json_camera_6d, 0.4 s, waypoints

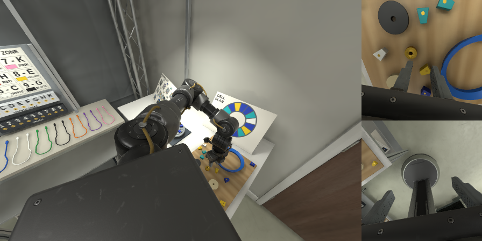R 268 336 205, 0 75 66, 39 61 -69, 110. L 192 250 702, 0 75 66, 91 -26 31, 34. Base. Head 67 41. Camera 720, 0 -75 -66
{"right": {"position": [0.268, 0.336, 0.205], "rotation": [0.921, -0.257, 0.293, 0.389, 0.606, -0.694], "gripper": 0.110}, "left": {"position": [0.192, 0.250, 0.702], "rotation": [-0.405, -0.602, 0.688, 0.914, -0.265, 0.306], "gripper": 0.034}, "base": [0.000, 0.000, 0.000], "head": [1.170, 0.718]}

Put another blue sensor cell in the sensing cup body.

{"right": {"position": [0.268, 0.336, 0.205], "rotation": [0.921, -0.257, 0.293, 0.389, 0.607, -0.693], "gripper": 0.110}, "left": {"position": [0.259, 0.302, 0.659], "rotation": [-0.229, -0.642, 0.732, 0.973, -0.151, 0.172], "gripper": 0.034}, "base": [0.000, 0.000, 0.000], "head": [1.170, 0.718]}
